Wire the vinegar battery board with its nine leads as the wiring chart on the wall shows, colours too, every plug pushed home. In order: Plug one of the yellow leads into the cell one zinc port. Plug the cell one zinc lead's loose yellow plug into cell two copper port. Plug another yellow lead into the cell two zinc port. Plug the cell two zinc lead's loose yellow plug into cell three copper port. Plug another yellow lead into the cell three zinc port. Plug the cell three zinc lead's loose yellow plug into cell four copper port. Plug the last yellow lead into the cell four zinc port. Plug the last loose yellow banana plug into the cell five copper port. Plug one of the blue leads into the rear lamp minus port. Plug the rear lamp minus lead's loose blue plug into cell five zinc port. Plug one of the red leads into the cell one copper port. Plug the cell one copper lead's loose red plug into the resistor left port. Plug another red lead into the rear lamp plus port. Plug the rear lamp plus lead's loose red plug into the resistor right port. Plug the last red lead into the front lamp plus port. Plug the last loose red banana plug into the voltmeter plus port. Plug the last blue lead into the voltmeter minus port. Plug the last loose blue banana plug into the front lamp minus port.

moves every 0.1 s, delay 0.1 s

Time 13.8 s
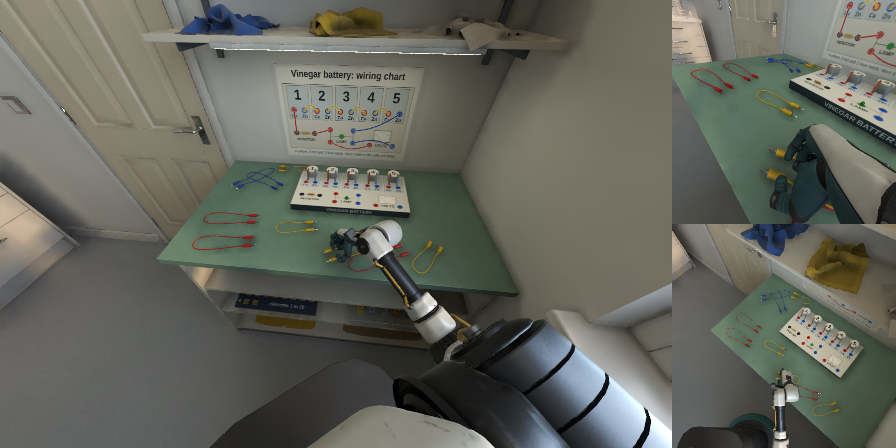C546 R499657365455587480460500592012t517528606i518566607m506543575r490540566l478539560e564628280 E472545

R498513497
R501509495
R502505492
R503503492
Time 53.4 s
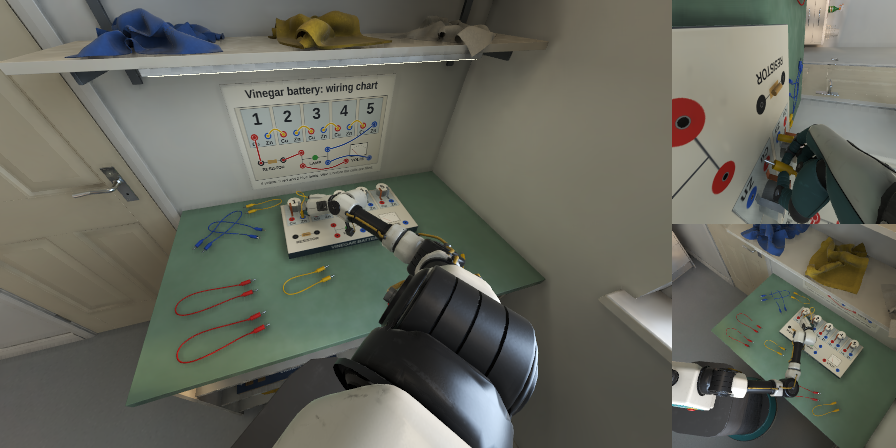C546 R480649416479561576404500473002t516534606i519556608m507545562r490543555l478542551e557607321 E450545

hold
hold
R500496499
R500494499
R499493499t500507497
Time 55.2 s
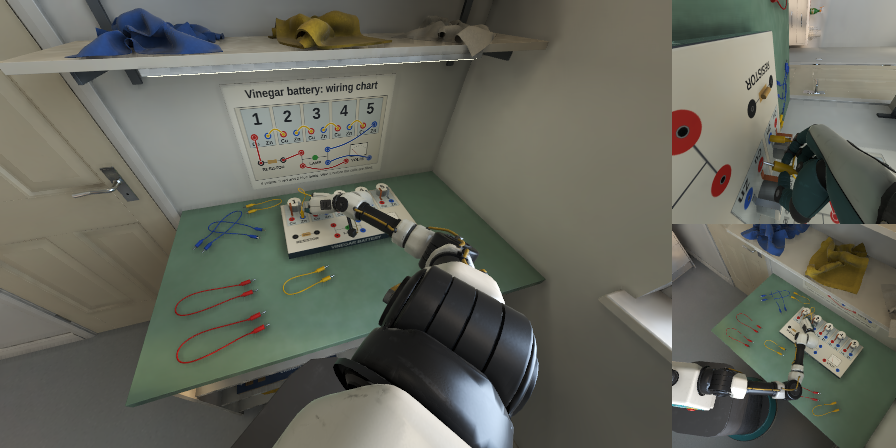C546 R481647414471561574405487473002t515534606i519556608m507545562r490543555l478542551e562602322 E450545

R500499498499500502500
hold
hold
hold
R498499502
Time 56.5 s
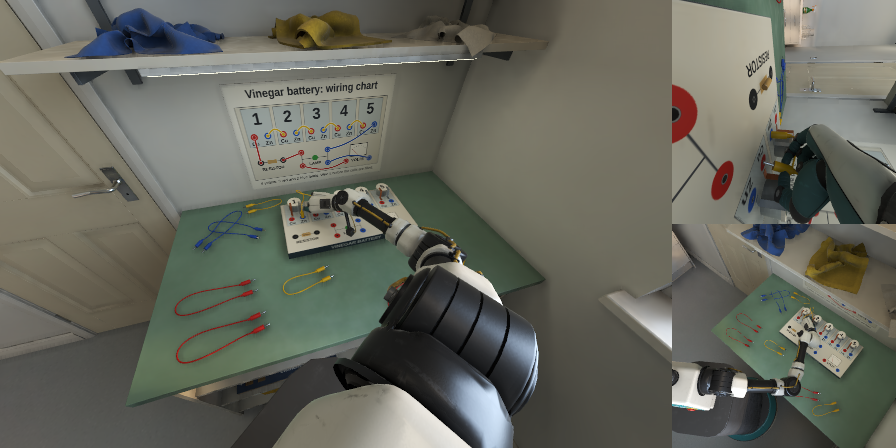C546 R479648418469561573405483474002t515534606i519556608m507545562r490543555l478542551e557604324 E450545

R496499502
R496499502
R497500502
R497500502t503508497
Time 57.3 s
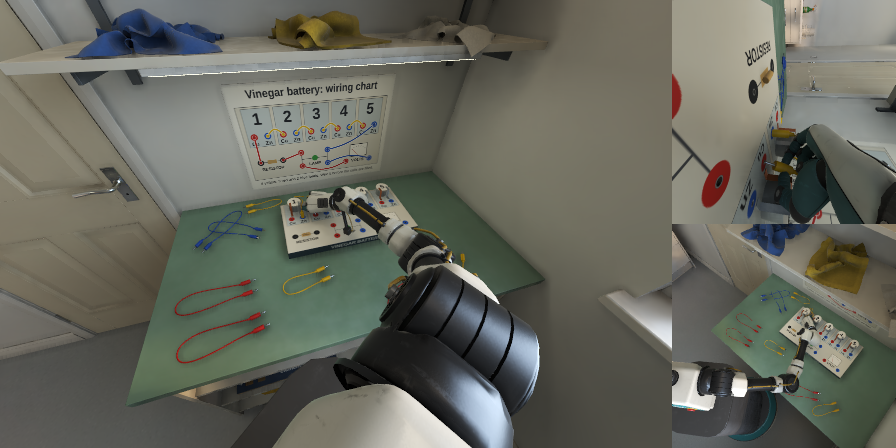C546 R477650421469561573405483473002t515534606i519556608m507545562r490543555l478542551e552606325 E450545

R501498494t504513494i503487493
R502497493t504515493i502486492
R502497493t504516492i501485490
R502497492
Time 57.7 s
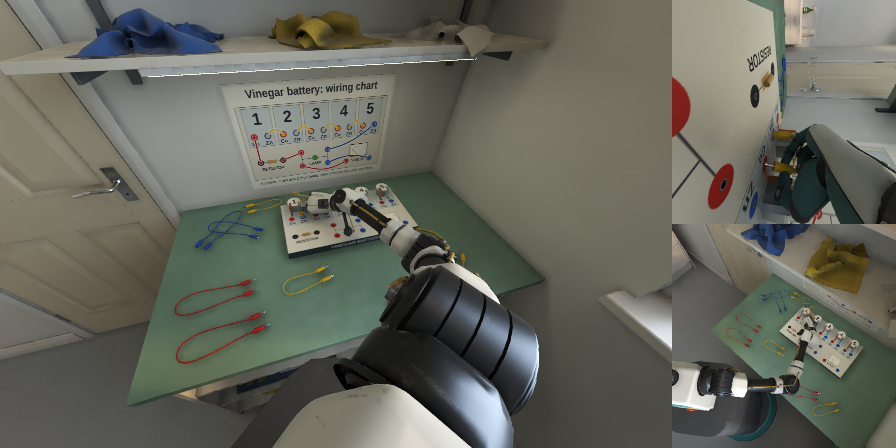C546 R478650419469561573405483474001t515535606i519556608m507545562r490543555l478542551e554606324 E450545

R503498492t504514492i502486491
R503498492t504516491i503485490
R503499492
R502499494
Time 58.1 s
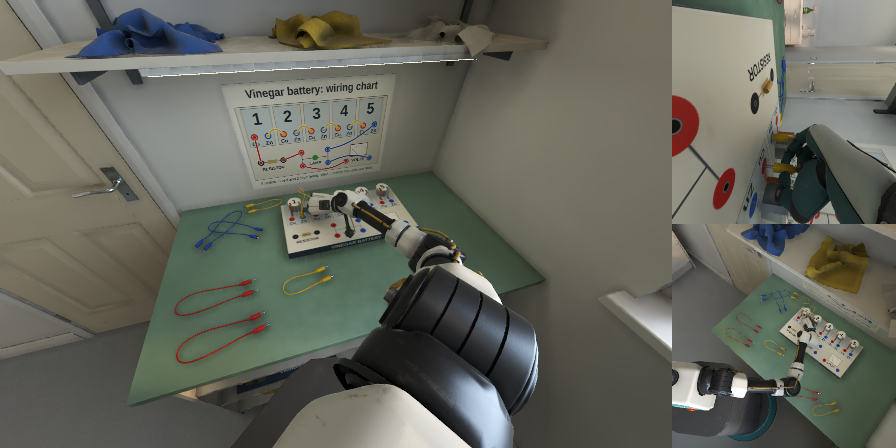C546 R479649417469561573405483474001t515535606i519556608m507545562r490543555l478542551e558605323 E450545

Rt505516491
hold
R500498498
hold
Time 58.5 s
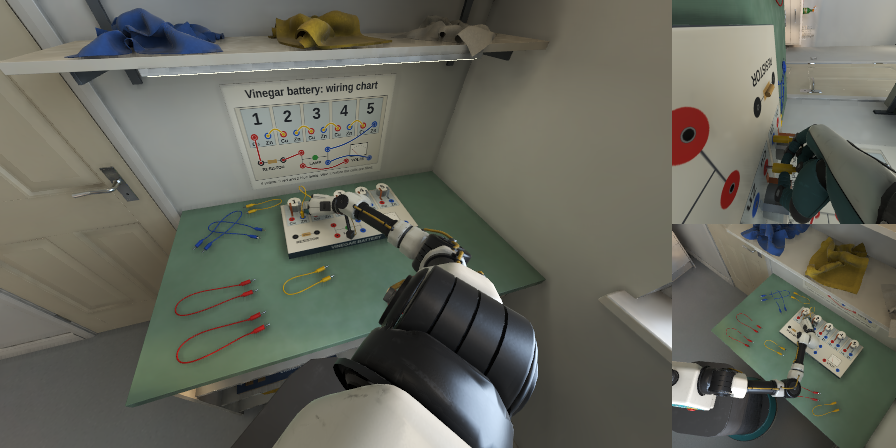C546 R479649416469561573405483474001t515535606i519556608m507545562r490543555l478542551e559604323 E450545

hold
hold
hold
hold
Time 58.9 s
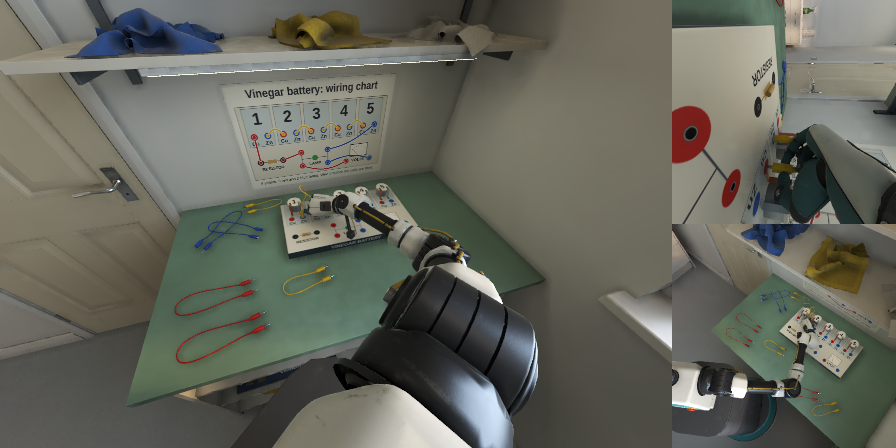C546 R480649416469561573405484474001t516535606i519556608m507545562r490543555l478542551e559604323 E450545

hold
hold
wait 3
R501500498t505523485i504480485m500500501
R502503498t505524484i504479484
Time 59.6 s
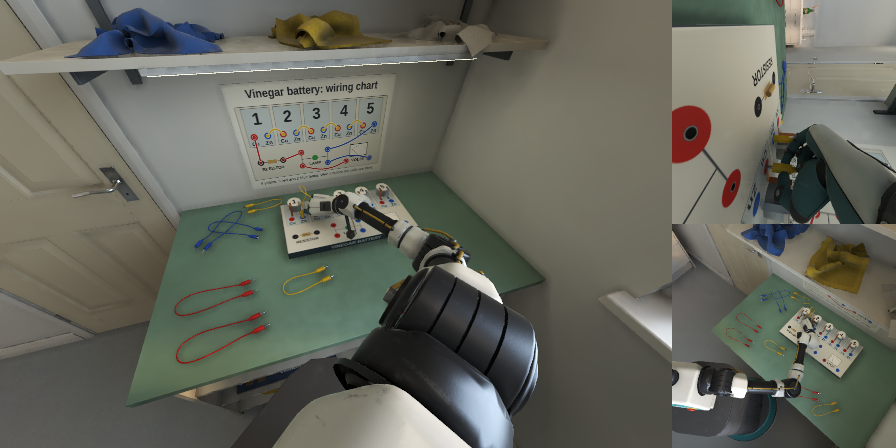C546 R480649416469561573405484474001t516535606i519556608m507545562r490543555l478542551e559604323 E450545

R502505498t505524483i504478484
R501506498
R501507498i505478484
R501508497
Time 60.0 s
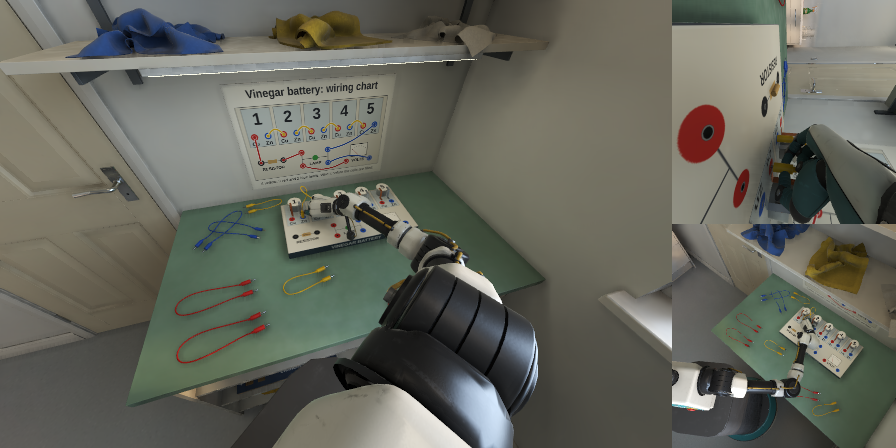C546 R480651416469560574405483474000t515536606i519556608m507545563r490543555l478542551e559605323 E450545

R502510497
R502510498
R502509497
hold
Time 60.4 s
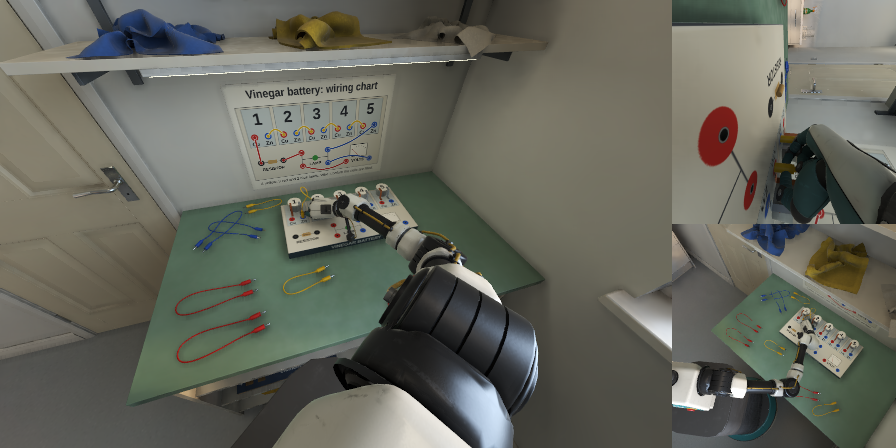C545 R480653417469560574405483473000t513536606i519556608m507545563r490543555l478542551e558606323 E450545

hold
R502503498t507521487i505479486m500499500r500500501l500500501
R502499497t506510496i502490493m500499504r500498503l501498502
R502498498t505498501i500504499m499500507r500498506l501497505
R502498498t504492501i499509500m499499509r500498509l501498507
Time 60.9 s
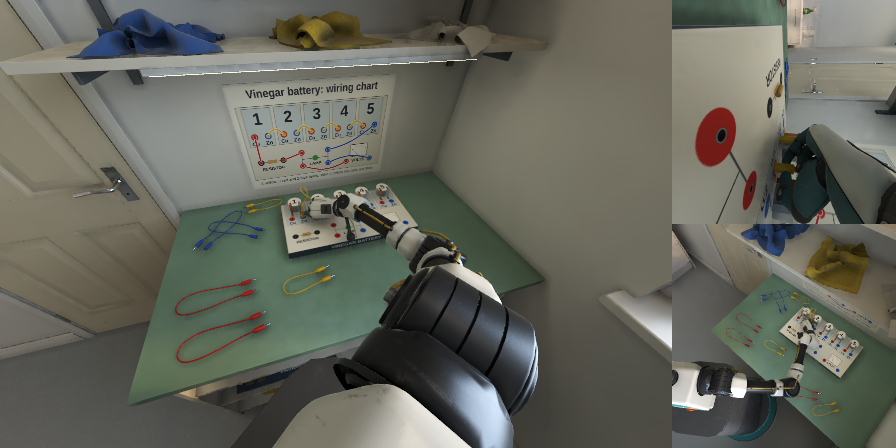C546 R480652416469561573405483474000t514536606i518556608m507544564r490542557l478541552e558605323 E450545

R502496495t503491501i499509500m500499507
R502491494i499507500r500500505
R501485491t500498500i500502500m500500503l500500502
R502482487t500501499m500500501l500500501
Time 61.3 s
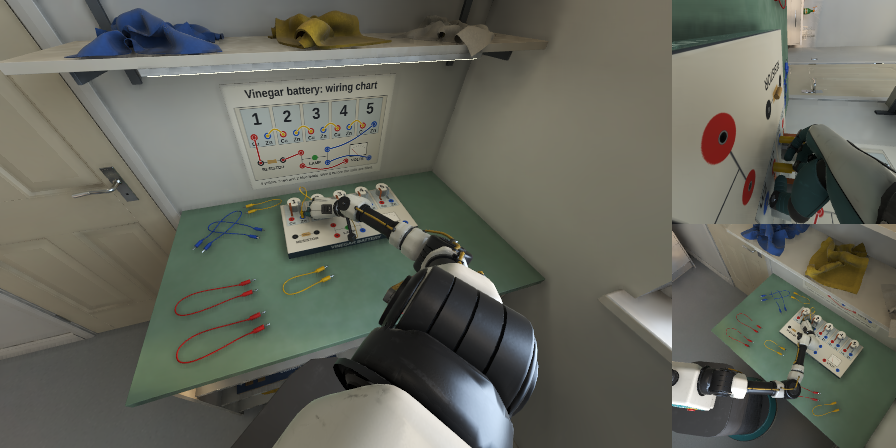C546 R481651415469561573405483474013t518527607i517567608m506543573r490540566l479539559e560604322 E450545

R502481486i500499500
R502484488i500499500
R501490493
R499495496
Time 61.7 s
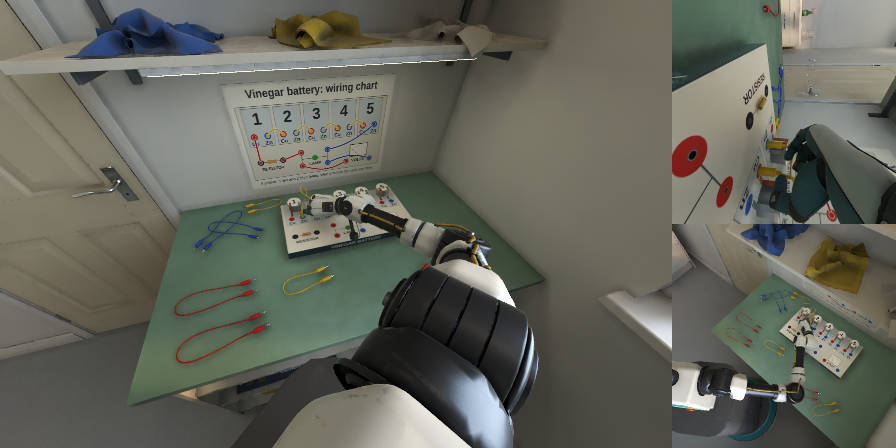C546 R482645410469561573405484474012t518528606i517566608m506543575r490540567l479539560e568597322 E450545

hold
hold
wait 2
R499497499
R499495499
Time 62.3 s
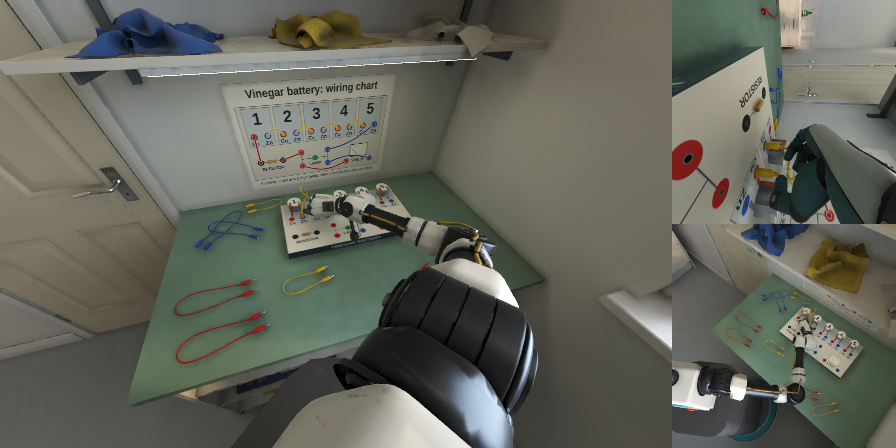C546 R482644410469561573405483474012t518528606i518566608m506543575r490540567l479539560e569596322 E450545

R499489500
R500484502499501501500
R501478510493506503500
R503475519486512505500
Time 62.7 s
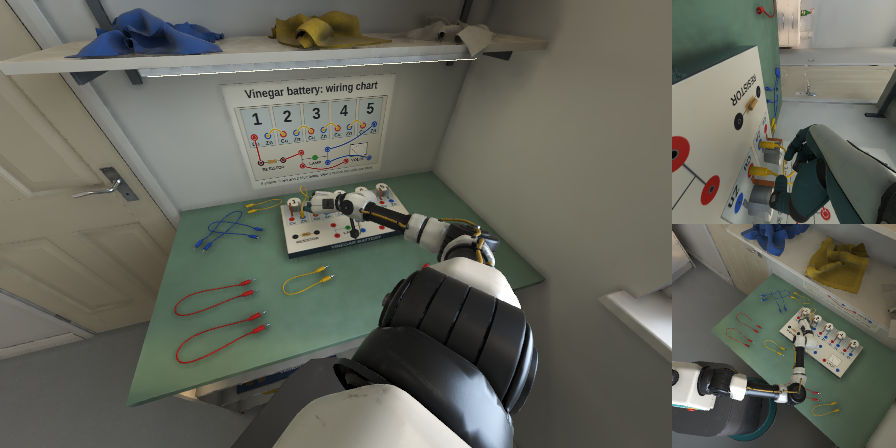C546 R482641410469561573405483474012t518528606i518566608m506543575r490540567l479539560e570594323 E450545

R503475524480518507500
R504478525476521509500
R504480526475522510500
R505481526477521509500
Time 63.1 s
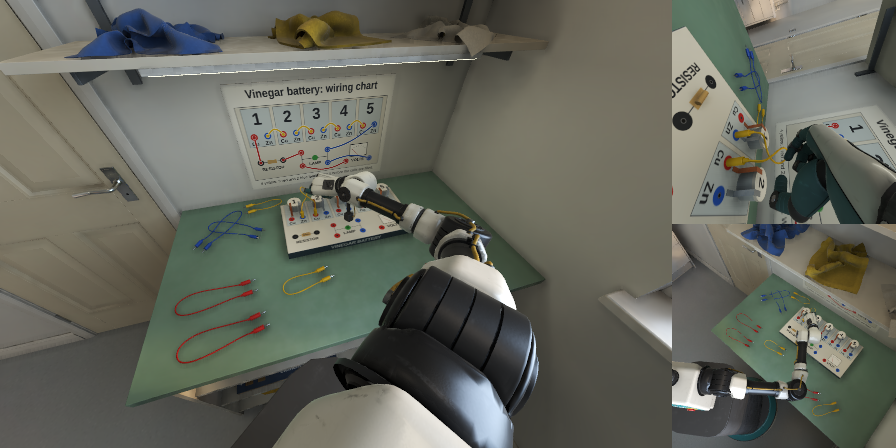C546 R484632419478577560405470503012t518528606i518566608m506543575r490540567l479539560e565593327 E450545

R504484521482516507500
R503488515489510504500
R501493507
hold
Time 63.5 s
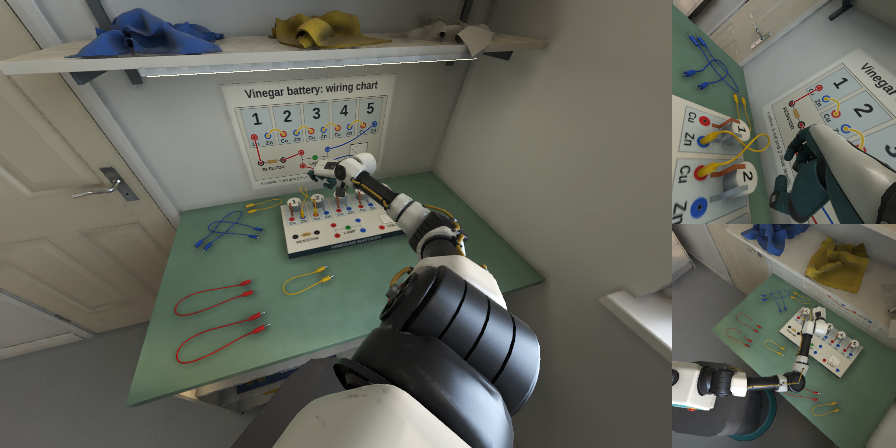C546 R486627428481588543412466533011t518528606i518566608m506543575r490540567l479539560e556595331 E450545

R500498498500500500500
hold
R500498499
B500500501
B502503511
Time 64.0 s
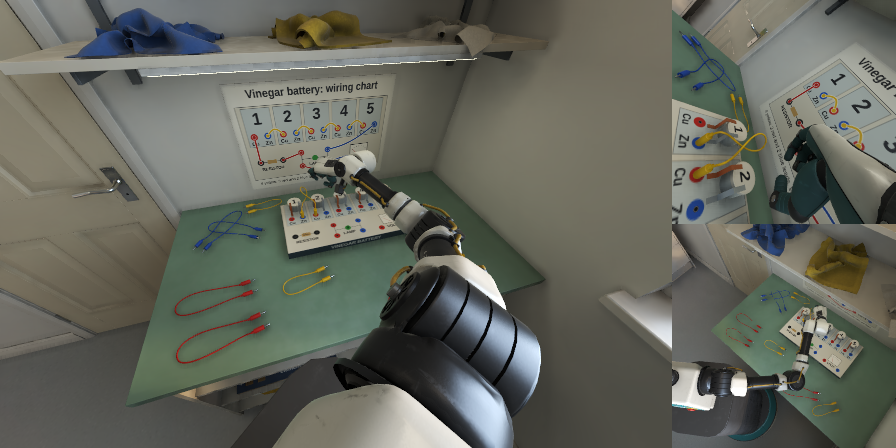C546 R487626429481589542412466534011t518528606i518566608m506543575r490540567l479539560e555595331 E450545

B505507527
B508511544
B510515556
B510516560
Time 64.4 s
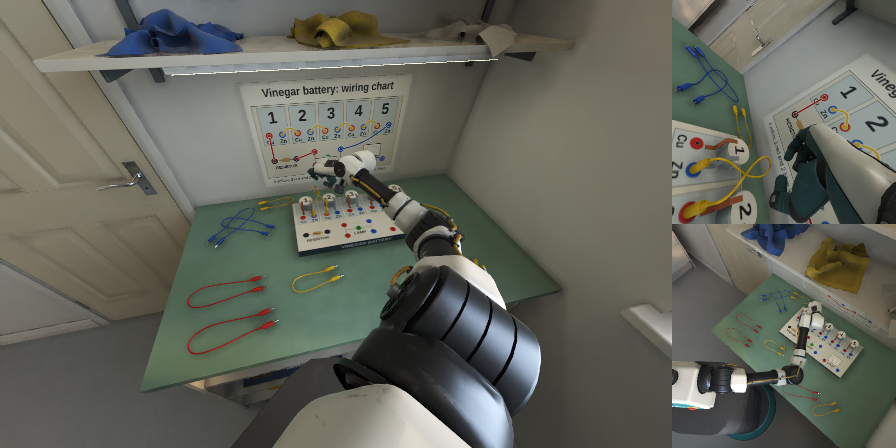C546 R486626429481589542413465534011t518528606i518566608m506543575r490540567l479539560e554595331 E449545

B509515556
B507511545
B505507528
hold
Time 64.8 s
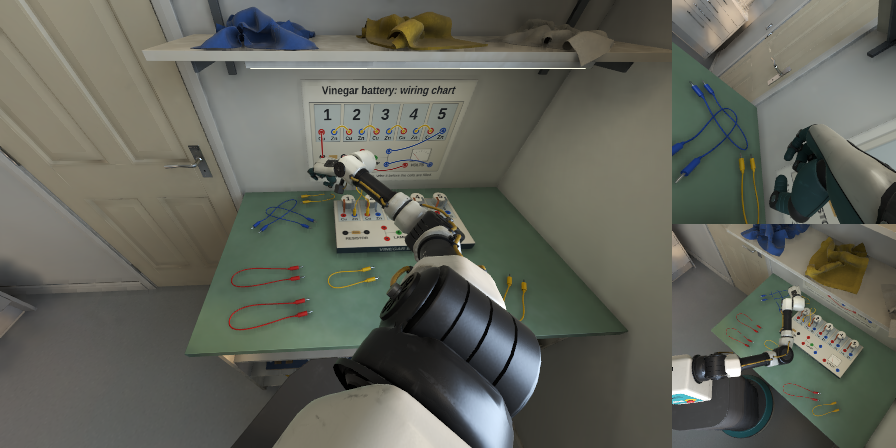C546 R487626429482589542412466534011t518528606i518566608m506543575r490540567l479539560e557595331 E450545

hold
hold
hold
hold
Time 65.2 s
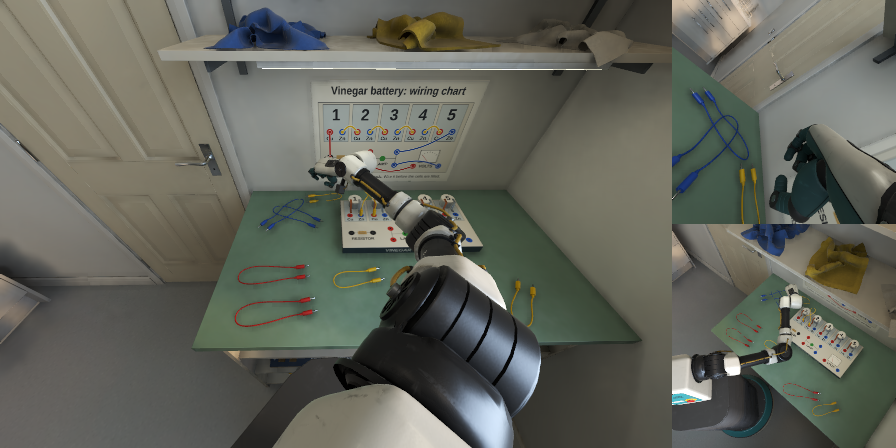C546 R487626429481589542412466534011t518528606i518566608m506543575r490540567l479539560e555595331 E450545

R498496500498503501500
R500495503495506503500
R501493506490512506500
R501492508486517509500
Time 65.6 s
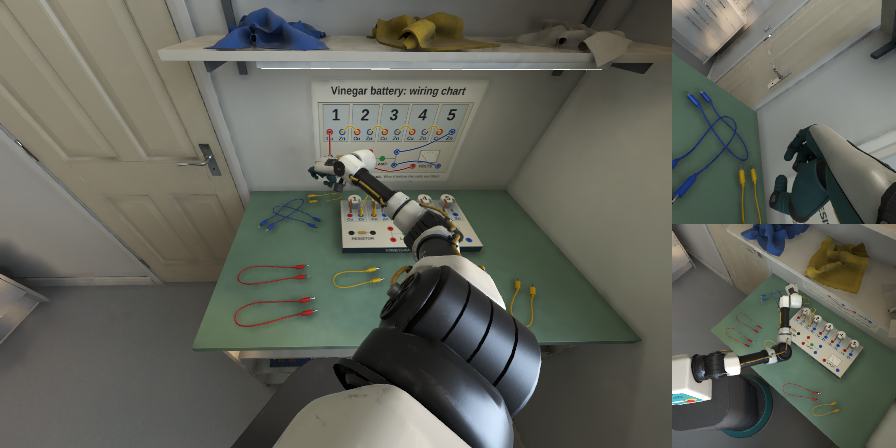C546 R487626430481590539415465539011t518528606i518566608m506543575r490540567l479539560e554595332 E450545

R500491509483521512500
R500491509481524513500
R501491509479525513500
R501492508479525513500
